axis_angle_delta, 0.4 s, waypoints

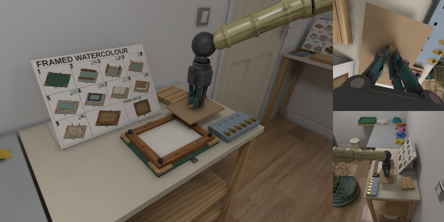R 781 -291 887, 0 -1 -100, -100 4 0, 15. Camera 289 323 1316, 63 -58 -52, -65 -76 5

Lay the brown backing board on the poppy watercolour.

position: -3.1 13.5 -0.3; rotation: 0.93 0.34 0.14 0.2; gripper: 0.0
